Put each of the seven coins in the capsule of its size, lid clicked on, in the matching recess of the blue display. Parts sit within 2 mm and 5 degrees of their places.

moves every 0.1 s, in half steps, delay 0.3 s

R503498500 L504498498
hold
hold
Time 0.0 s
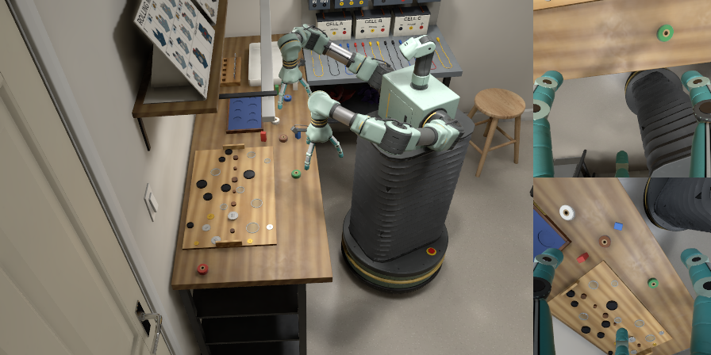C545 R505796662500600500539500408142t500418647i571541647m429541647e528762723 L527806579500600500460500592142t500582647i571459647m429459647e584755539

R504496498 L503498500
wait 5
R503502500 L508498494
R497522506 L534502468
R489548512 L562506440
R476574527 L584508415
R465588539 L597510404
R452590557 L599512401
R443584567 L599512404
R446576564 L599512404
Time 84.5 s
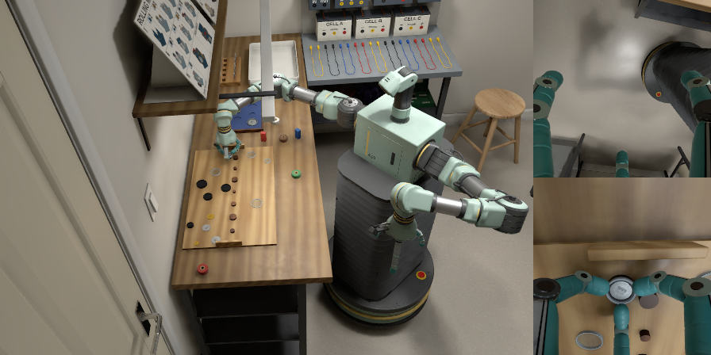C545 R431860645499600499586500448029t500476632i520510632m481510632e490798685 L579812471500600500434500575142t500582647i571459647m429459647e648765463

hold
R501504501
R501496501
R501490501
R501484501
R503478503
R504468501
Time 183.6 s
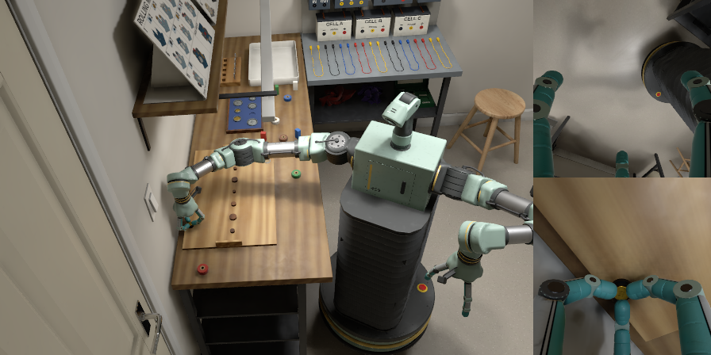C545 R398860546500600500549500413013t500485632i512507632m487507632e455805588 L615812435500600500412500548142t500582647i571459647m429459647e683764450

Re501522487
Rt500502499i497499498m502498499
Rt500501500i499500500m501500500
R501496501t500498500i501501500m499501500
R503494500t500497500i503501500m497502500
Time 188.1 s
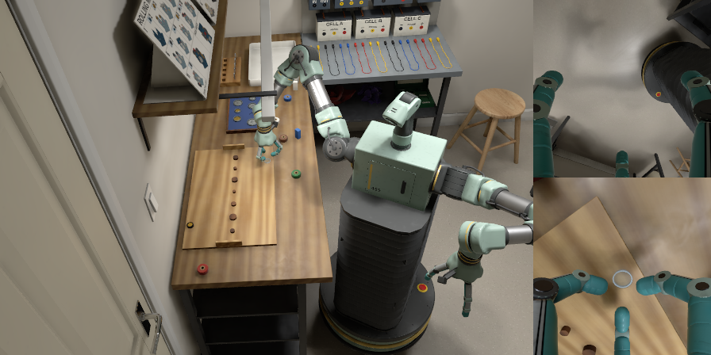C545 R475854634500600500550500413036t500474632i522513632m477513632e518740644 L615812434500600500412500548142t500582647i571459647m429459647e682764450

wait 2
R501514501
R501530501
R501538501
R500536500
R501526501
R501516501
R501508501
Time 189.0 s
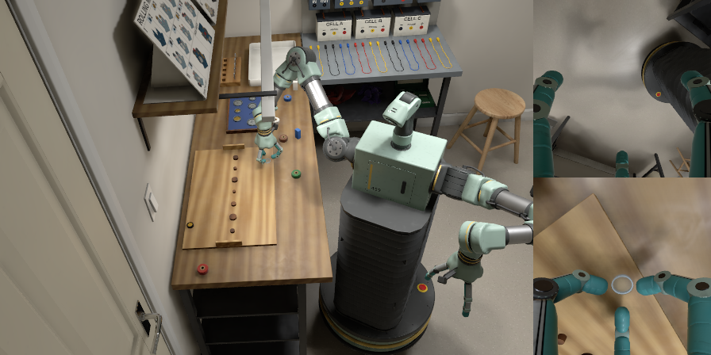C545 R475859634500600500550500413036t500474632i522513632m477513632e515742644 L615812434500600500412500548142t500582647i571459647m429459647e682764450

hold
hold
hold
Rt500505500i497498500m503498500
Rt500506500i496498500m504498500
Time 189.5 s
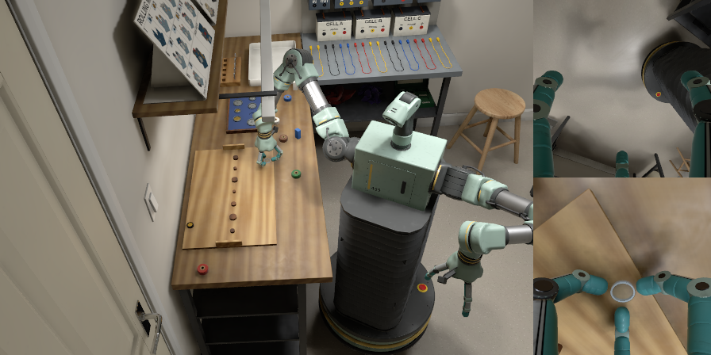C545 R475862634500600500550500413036t500474632i522513632m477513632e512744645 L615812434500600500412500548142t500582647i571459647m429459647e682764450

Ri496498500
Rt500503500i496498500m504498500
Rt500502500i496497500m504498500
Rt500503500i496497500m504498500
Rt500498500i501500500m504498500
Rt500500499i498499499m501499499
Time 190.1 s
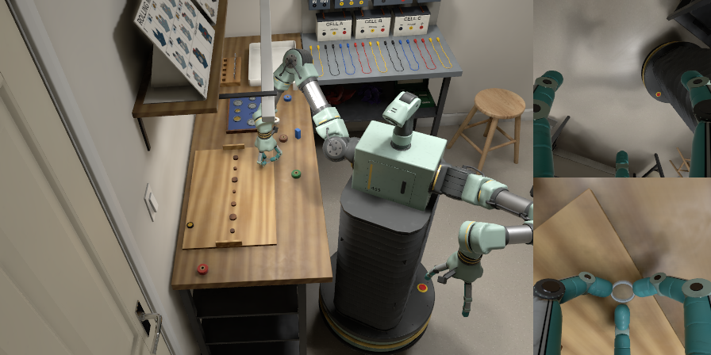C545 R475862634500600500550500413027t500479632i518511632m481511632e512744645 L615812434500600500412500548142t500582647i571459647m429459647e682764450

Rt500503498i495497497m504498497
hold
Rm504498498
R501496501i494496497
R501492501t500504498m505497497
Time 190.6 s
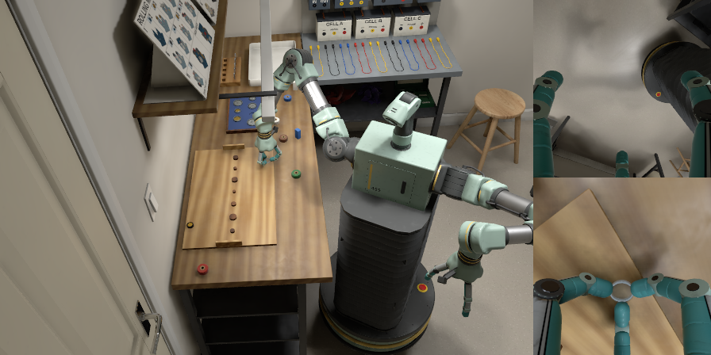C545 R475862634500600500550500413022t500480632i517510632m484509632e512744644 L615812434500600500412500548142t500582647i571459647m429459647e682764450

R501486501i493496496
R500478500t500505498m506497497
R494460492
R480446477
R456444450
R432456423
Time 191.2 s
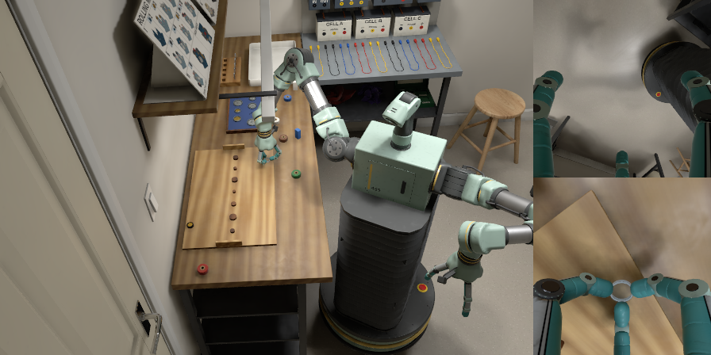C545 R475860634500600500550500413022t500480632i516510633m484509632e513743644 L615812435500600500412500548142t500582647i571459647m429459647e682764450

R412474403
R405488393e410514457
R403496389
R403498389
R403498389
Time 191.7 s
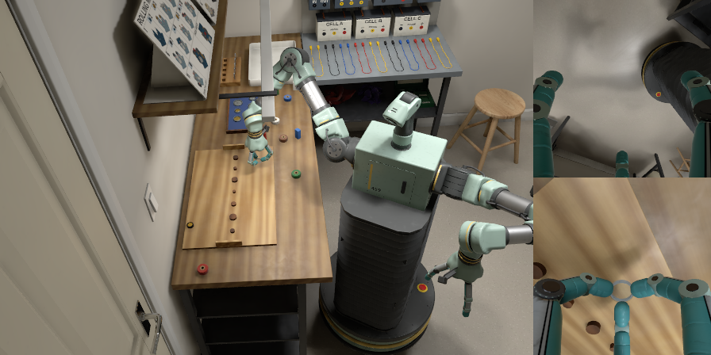C545 R464851622500600501550501413022t500480633i516510633m484509632e509739639 L615812434500600500412500548142t500582647i571459647m429459647e682764450

R403498389
R402498388
R402498388
R403498389
R403498389
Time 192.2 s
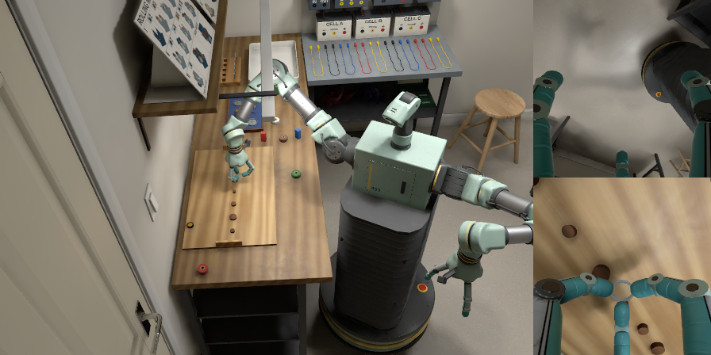C545 R444851599500600501550501413022t500480633i516510633m484509632e490744628 L615812435500600500412500548142t500582647i571459647m429459647e682764450

R405498391t500505497i493494496m507497496
R405496391
R408496393t500506496i493494495
R411496399t500507496i491494494m508496495
R415496403e445560405
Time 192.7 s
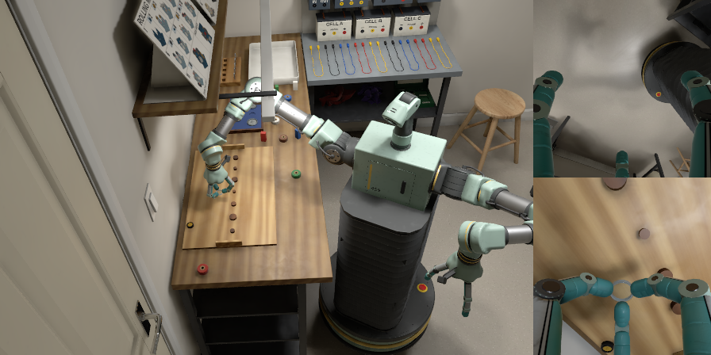C545 R424851577500600501550501413022t500480633i516510633m484509632e473754615 L615812435500600500412500548142t500582647i571459647m429459647e683764450

R417496407
R421498411
R430504419
R447506431496500502500
R468506455
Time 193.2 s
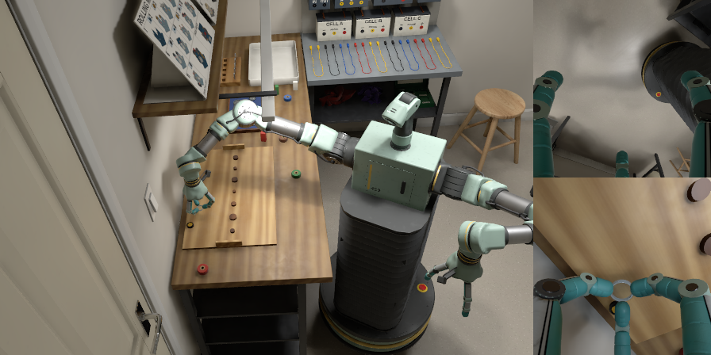C545 R406851557501600501550501413022t500480633i516509633m485509632e461766597 L615812435500600500412500548142t500582647i571459647m429459647e683764450

hold
R498498493499500501500t500505497i493495495m505497497
hold
hold
R504512498
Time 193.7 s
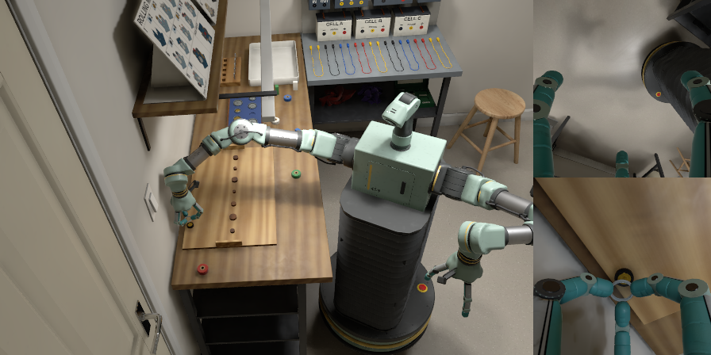C545 R397852546501600500550499413022t500480633i516509633m485509632e457772579 L615812434500600500412500548142t500582647i571459647m429459647e683764450

R505528497
R505536497
R506532500
R504522498
R504514501
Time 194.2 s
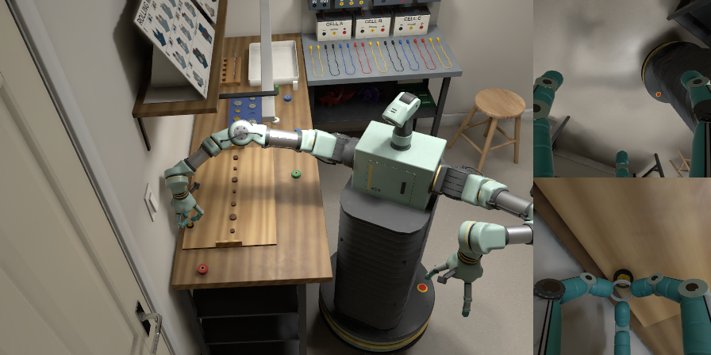C545 R398854546500600500550500413022t500480633i516509633m484509632e457773579 L615812435500600500412500548142t500582647i571459647m429459647e683764450

R503512500
R504512501
R504516501
R504520501i492495495m506497496
R503520503t500507496m507496496
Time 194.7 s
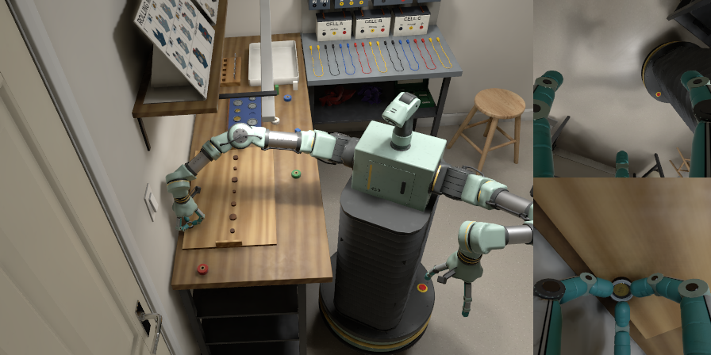C545 R398860546500600500550500413022t500480632i516509633m484509632e456776578 L615812435500600500412500548142t500582647i571459647m429459647e683764450

Ri491494495m508496496
Ri491495495
Rt500506498m508496495
hold
hold
R503506503
